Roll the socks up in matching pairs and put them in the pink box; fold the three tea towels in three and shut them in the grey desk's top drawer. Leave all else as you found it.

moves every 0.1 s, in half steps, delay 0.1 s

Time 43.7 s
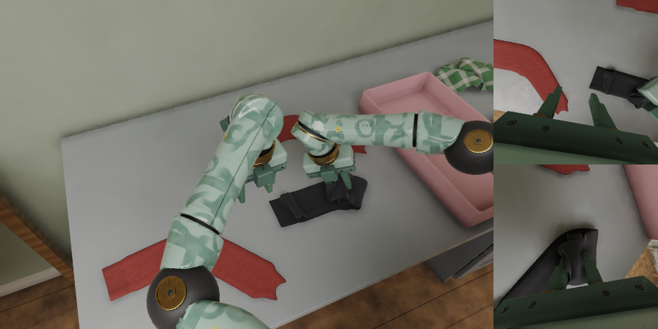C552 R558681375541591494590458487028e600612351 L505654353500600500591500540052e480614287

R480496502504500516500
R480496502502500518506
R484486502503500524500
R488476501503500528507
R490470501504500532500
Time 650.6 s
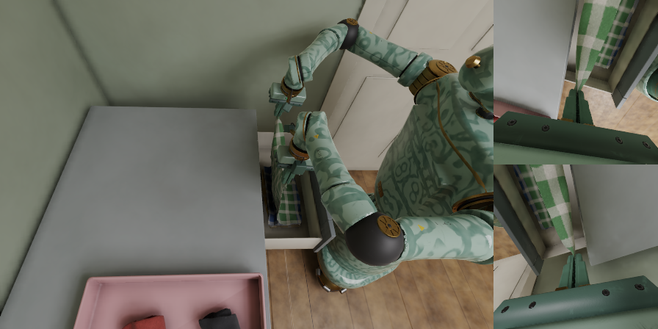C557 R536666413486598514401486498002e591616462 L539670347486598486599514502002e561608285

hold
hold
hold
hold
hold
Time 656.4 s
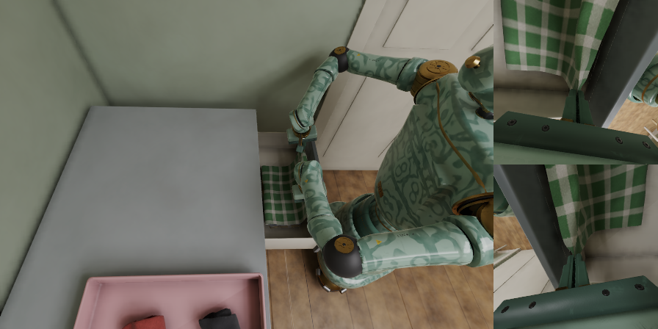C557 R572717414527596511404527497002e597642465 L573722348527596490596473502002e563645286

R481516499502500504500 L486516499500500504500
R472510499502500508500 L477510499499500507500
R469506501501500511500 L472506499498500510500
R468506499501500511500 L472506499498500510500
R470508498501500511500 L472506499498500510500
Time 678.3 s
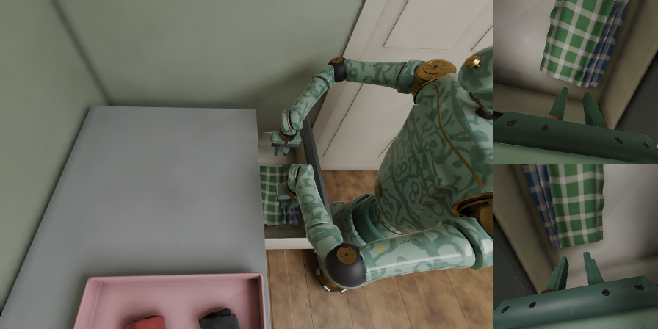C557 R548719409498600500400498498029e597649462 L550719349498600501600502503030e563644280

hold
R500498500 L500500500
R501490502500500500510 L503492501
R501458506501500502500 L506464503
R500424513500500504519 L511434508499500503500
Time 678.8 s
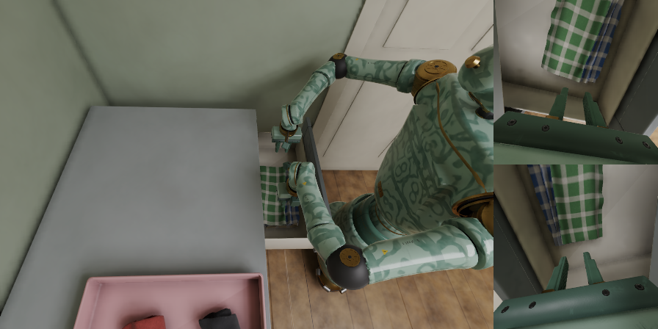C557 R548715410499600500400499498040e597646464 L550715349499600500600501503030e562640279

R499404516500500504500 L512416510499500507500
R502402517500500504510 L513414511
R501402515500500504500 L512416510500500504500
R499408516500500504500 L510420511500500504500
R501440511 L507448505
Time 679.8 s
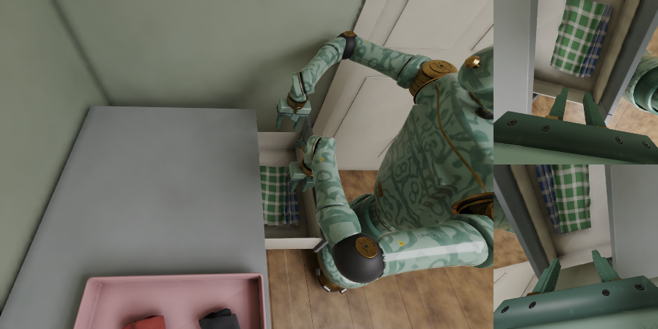C557 R548686415494600500400494497060e599631471 L554690352493600500600507503030e560624280

L566494540501502506485
L582492552500500509500
L583492551500500509490
L583492551499500507500
L583496546501500506500
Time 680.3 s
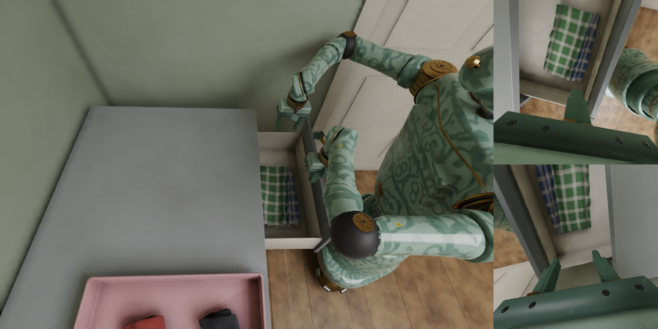C557 R548686415494600500400494497060e599631471 L569689361488599499599512502000e559620292

L580514532500500504500
L577534513
L576546503e506532546
L570548499e508538541
L545554499501500502500e507542530
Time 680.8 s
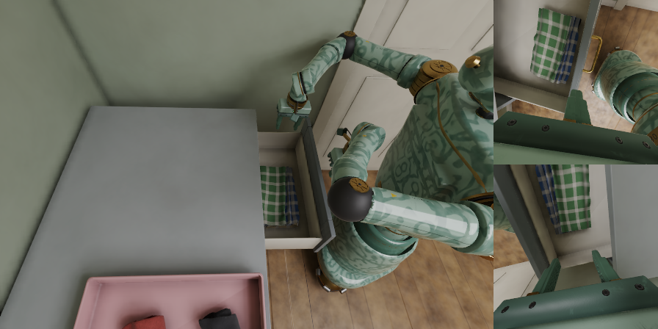C557 R548686415494600500400494497060e599631471 L591696368484599499599516502000e561622312

L516560501500500504500e507548517
L500564500500500504500e506552506
L496564500500500504500e506548503
L497564499500500504500
L497560499500500504500
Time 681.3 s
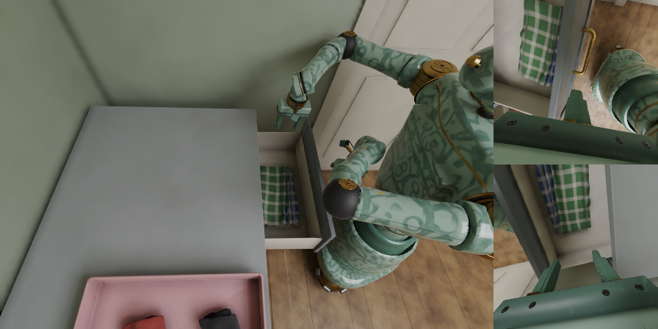C557 R548686415494600500400494497060e599631470 L594710368481598499598519502000e563632314

L497538499
hold
hold
hold
L486500499500500504500
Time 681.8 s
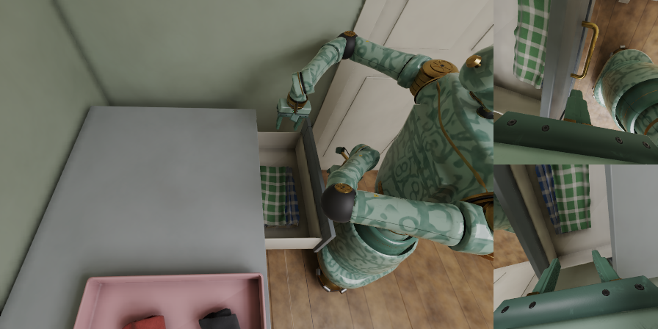C557 R548686415494600500400494497060e599631470 L594718368480598499598520502000e564638315

L474500498500500509500
L474502498501500511500
L479502500500502509500
L484502499499502507500
L481502499500500509500
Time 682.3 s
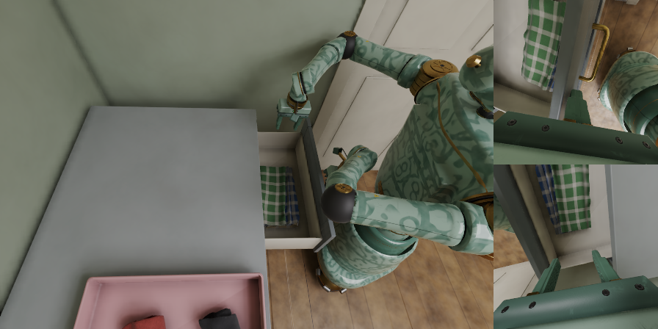C557 R548686415494600500400494497060e599631470 L589719367474596500596526502000e563637314

L466504500501498511500
L454506499500500513500
L449508498499500516500
L451510497499500516500
L451512497499500516500
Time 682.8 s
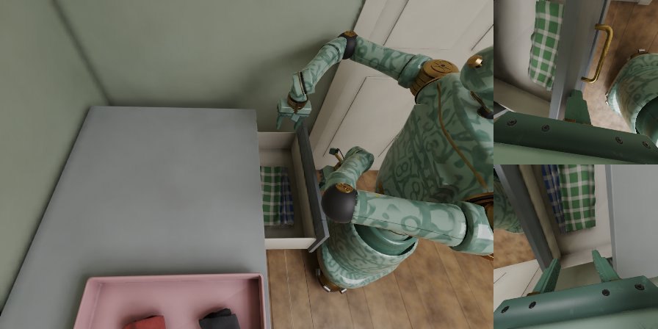C557 R549686415493600500400493497060e599631470 L582719367465594500594535502000e563637314

L451510497499500516500
L452510498499500514500
L452510498499500514500
L451510497500500513500
L451510497501500515500
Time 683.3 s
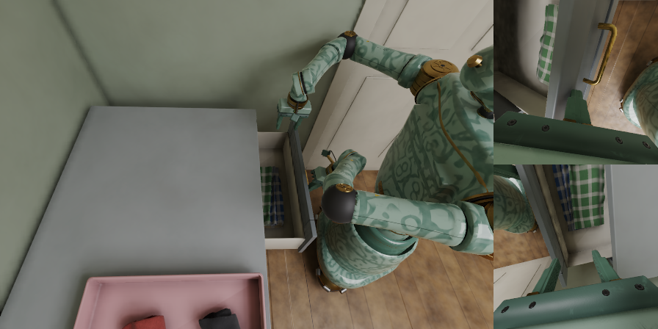C557 R549686415493600500400493497060e599631470 L571721367454589499589546501000e563637314

L451510497499500516500
L451510497499500514500
L453508497499500512500
L455508497499500512500
L458508497499500512500
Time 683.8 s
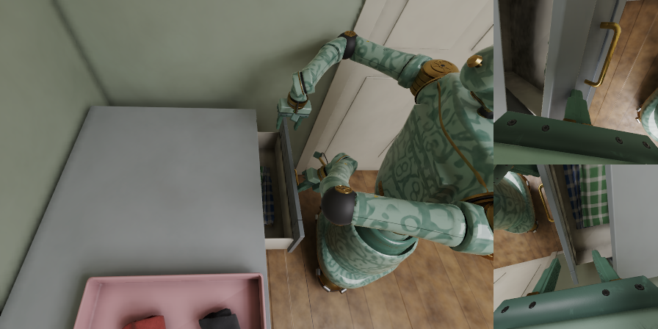C557 R549686415493600500400493497060e599631470 L560722367443582499582557501000e563638313

L458508497499500512500
L458508497501500511500
L455506497500498509500
L455508497498498510500
L455508497499500512500e501520488
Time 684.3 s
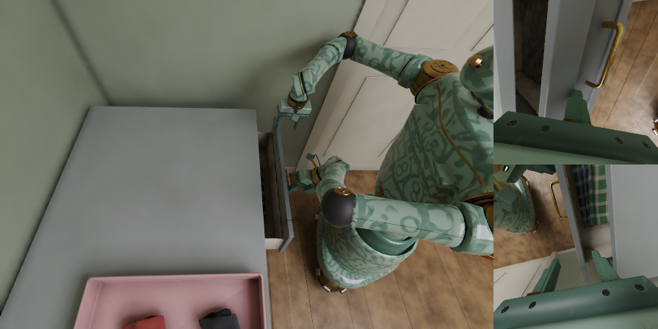C557 R549686415493600500400493497060e599631470 L550723367435576499576565502000e564640313

L460508496501500511500e501530481
L458508497500500509500e503524485
L458506497498500510500
L460506496499500512500
L464506496500500509500
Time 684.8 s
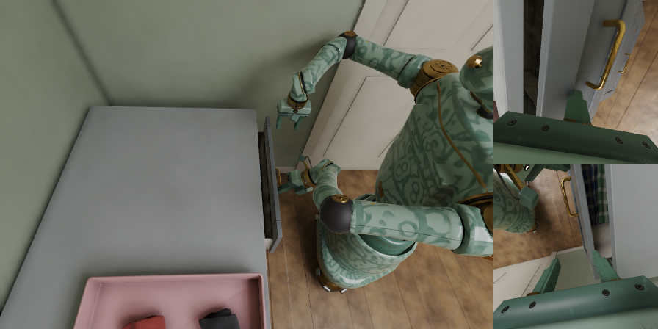C557 R549686415493600500400493497060e599631471 L540724366428569499569572501000e564644310

L467506497499500507500e503516492
L470506498499500507500e503522489
L471506497501500506500e504520491
L474506498500500504500e503510494
L478504498
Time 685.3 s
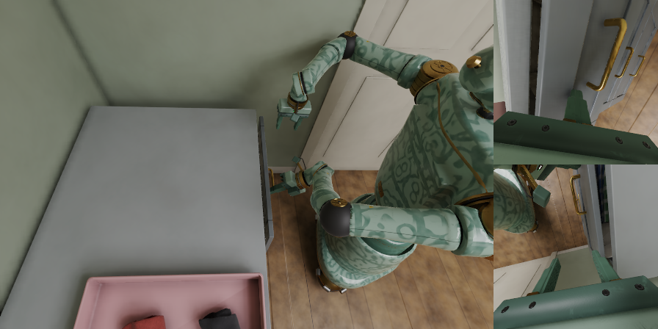C557 R549686415493600500400493497060e599631471 L534725366423564499564577501000e565648309

L483504498501498502500
L483504498
L487504498501500502500
hold
hold
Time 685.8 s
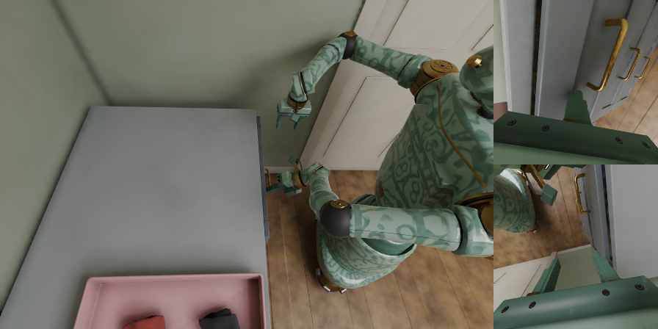C557 R549686415493600500400493497060e599631471 L531725366422562499562578501000e565648309

L495504498
L490504498
L487502498
L485502497
L485500497
L485500497
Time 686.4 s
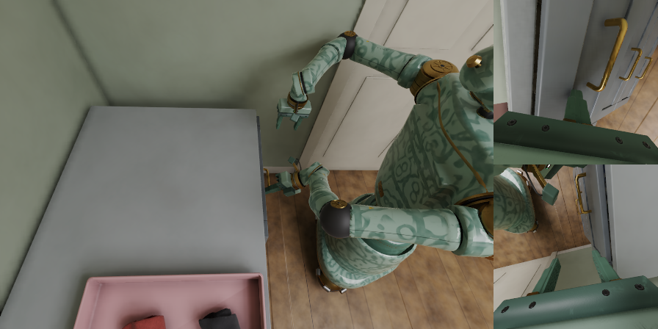C557 R549686415493600500400493497060e599631471 L529725366422563499563578501000e565648308

L485500497
L486500499
L487500498
L487500498
L487500498
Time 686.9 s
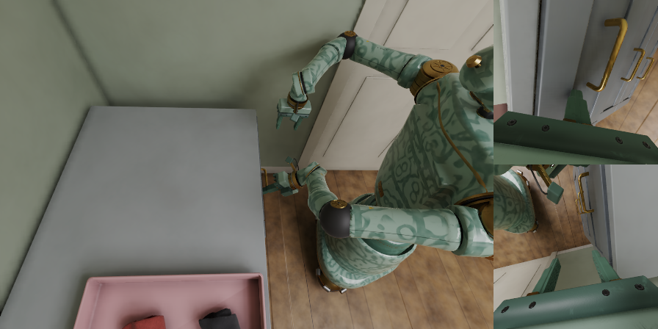C557 R548686415493600500400493497060e599631471 L527725366422563499563578501000e565648308

L486500499
L486500499
L486500499
L487500498
L487500498
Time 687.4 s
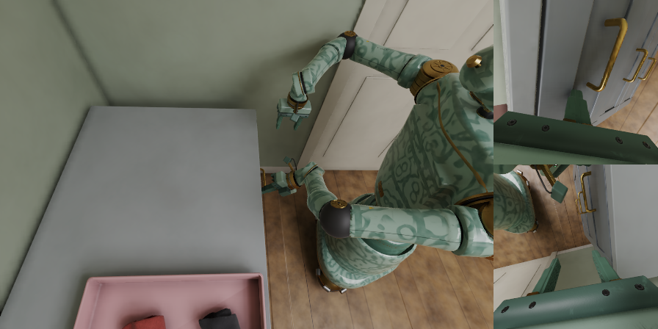C557 R548686415493600500400493497060e599631471 L525725366422563499563578501000e565647308

L487500498
L487500498
L487500498
L486500499
L486500499
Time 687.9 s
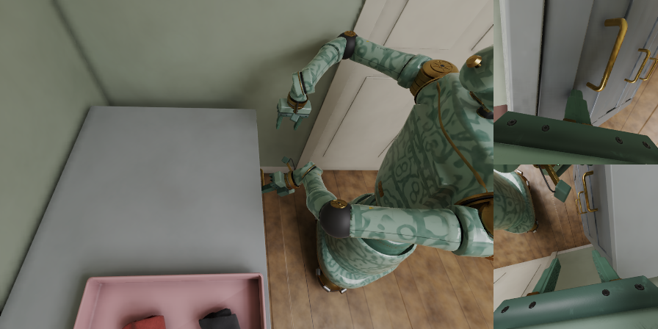C557 R549686415493600500400493497060e599631471 L524725366422563499563578501000e565647308

L486500499
L486500499
L483500498
L500500500500500500500
hold
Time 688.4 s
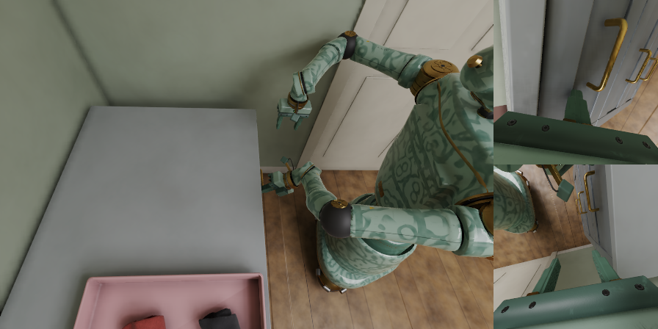C557 R549686415493600500400493497060e599631471 L523725366423563499563577501000e565647308

hold
L497500499
hold
hold
L520494499501500502500
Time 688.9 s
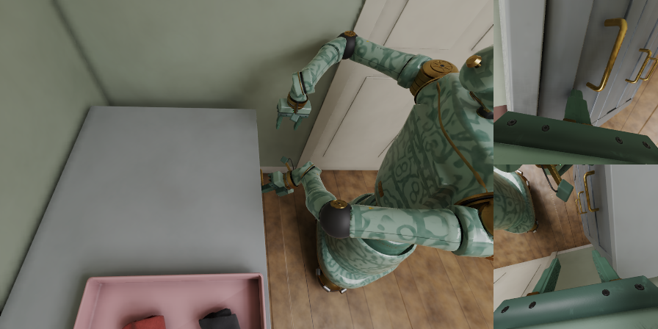C557 R548686415494600500400494497060e599631471 L523725366423563499563577501000e565647308

L543486500
L556482502
R502498499500500500508 L556478500499500498518e499494498
R504496500 L557466488499498489500e490478485
R509492500500500500509 L558452476499498478537e482460466
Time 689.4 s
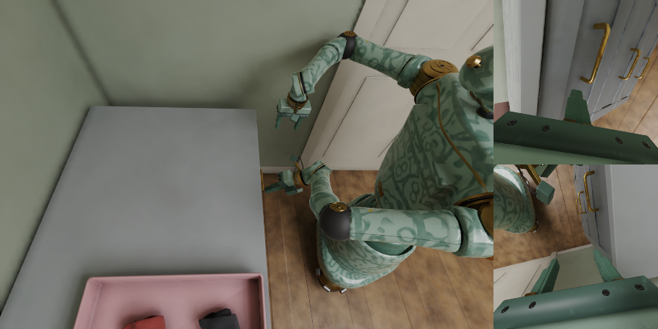C557 R548686415494600500400494497068e599631470 L533722366422563499563578501000e564647307

R512488501 L557446470500498470500e480452454
R511488499500500500508 L557444470501498468518e483448455
R512490501 L558442469499498469500
R510490502500500500508 L557440470499500469518
R512486501 L543432466500500470500
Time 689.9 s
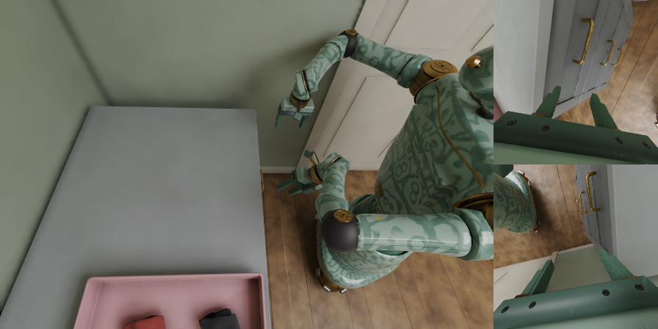C557 R551684415494600500400494497093e601629472 L549707358442581499581558502069e560633294

R515486499500500500509 L528424463500498470519
R515484499 L520420460500498470500
R515484499500500500508 L517420459500500470518
R514484501 L517418459501500472500
R516486501 L517422464500500475500
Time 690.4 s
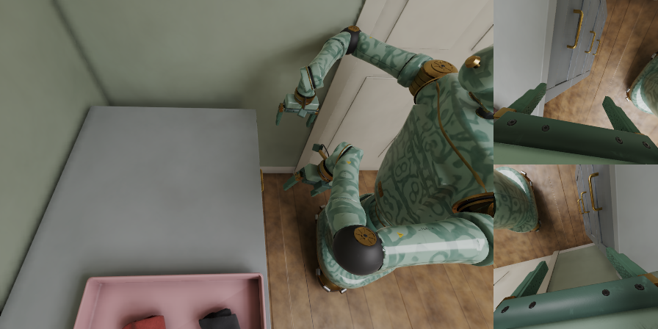C557 R554680415493600500400493497110e602627473 L555689349461592499592539502110e560620281

L513448477500500482500
hold
hold
hold
hold
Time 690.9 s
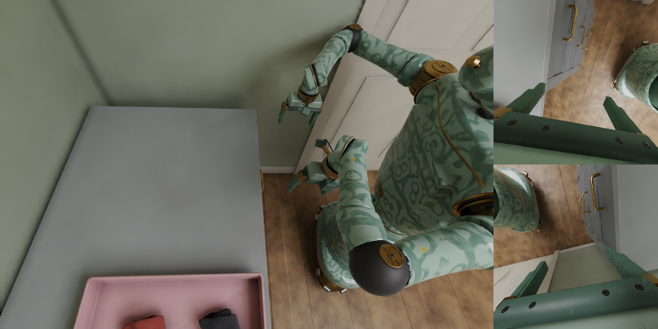C557 R556679416494600500400494497110e603626474 L557679344473596499596527502110e562613274

hold
hold
hold
hold
hold
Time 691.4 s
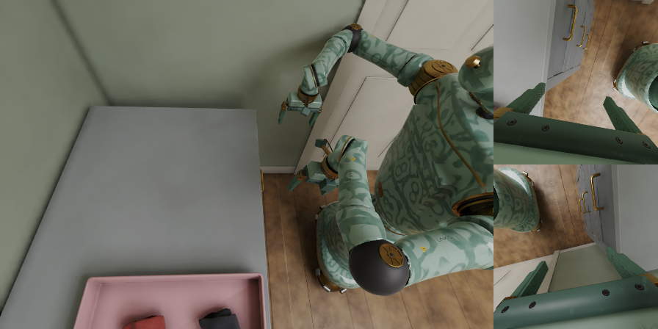C557 R556679415494600500400494497110e603626474 L557679344473596499596527502110e562613274

hold
hold
hold
hold
hold
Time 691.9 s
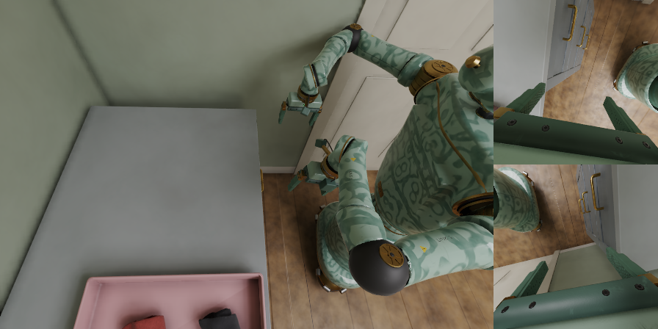C557 R556679415494600500400494497110e603626474 L557679344473596499596527502110e562613274

done
